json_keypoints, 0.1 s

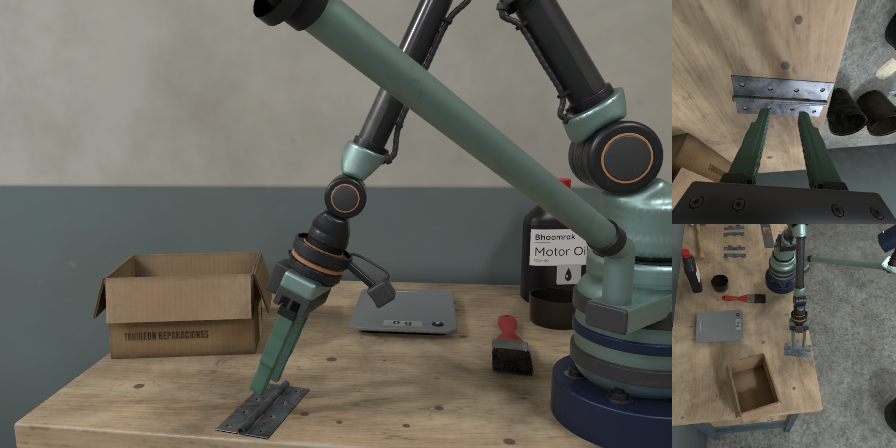R 271 317 42, 26 31 -91, -60 79 9, 34. Camera -316 644 340, 79 -58 -17, -59 -81 -1
{"arm": {"points": [239.1, 279.8, 152.0, 286.9, 295.3, 39.8, 254.4, 338.2, 44.8]}}

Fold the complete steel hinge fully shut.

{"arm": {"points": [239.1, 279.7, 136.0, 286.9, 295.3, 23.8, 254.4, 338.2, 28.8]}}
